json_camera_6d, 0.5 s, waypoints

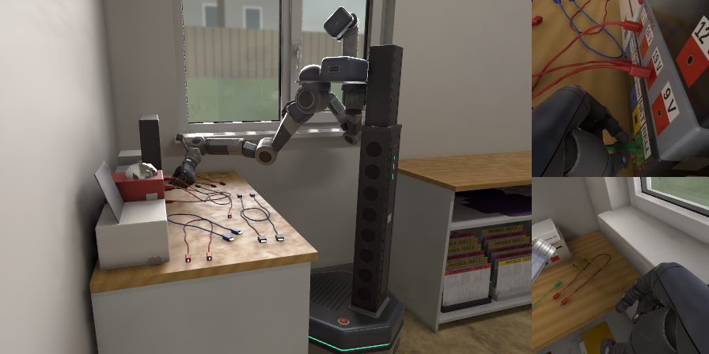R 112 -290 1766, -33 81 -48, -89 -10 44, 19, tips 15 23 125, 15 71 125, 6 43 74, -10 40 66, -21 39 59. L -381 38 1432, -69 70 -18, -51 -30 80, 0, tips 10 -40 122, 16 -59 125, 7 -45 62, -10 -43 56, -22 -42 51. Base. Camera 1175, 0 -97 -23
{"right": {"position": [0.112, -0.290, 1.766], "rotation": [-0.312, -0.571, -0.759, -0.891, -0.102, 0.443], "gripper": 0.019, "thumb": [0.015, 0.023, 0.125], "index": [0.015, 0.071, 0.125], "middle": [0.006, 0.043, 0.074], "ring": [-0.010, 0.040, 0.066], "little": [-0.021, 0.039, 0.059]}, "left": {"position": [-0.381, 0.038, 1.432], "rotation": [-0.509, -0.645, -0.570, -0.515, -0.302, 0.802], "gripper": 0.000, "thumb": [0.010, -0.040, 0.122], "index": [0.016, -0.059, 0.125], "middle": [0.007, -0.045, 0.062], "ring": [-0.010, -0.043, 0.056], "little": [-0.022, -0.042, 0.051]}, "base": [0.000, 0.000, 0.000]}

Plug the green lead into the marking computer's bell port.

{"right": {"position": [0.111, -0.290, 1.766], "rotation": [-0.314, -0.570, -0.759, -0.891, -0.101, 0.444], "gripper": 0.019, "thumb": [0.015, 0.022, 0.124], "index": [0.015, 0.070, 0.125], "middle": [0.006, 0.043, 0.074], "ring": [-0.010, 0.040, 0.066], "little": [-0.021, 0.039, 0.059]}, "left": {"position": [-0.395, 0.038, 1.432], "rotation": [-0.456, -0.653, -0.605, -0.526, -0.351, 0.775], "gripper": 0.000, "thumb": [0.019, -0.073, 0.105], "index": [0.024, -0.022, 0.104], "middle": [0.007, -0.045, 0.063], "ring": [-0.010, -0.043, 0.056], "little": [-0.021, -0.041, 0.052]}, "base": [0.000, 0.000, 0.000]}
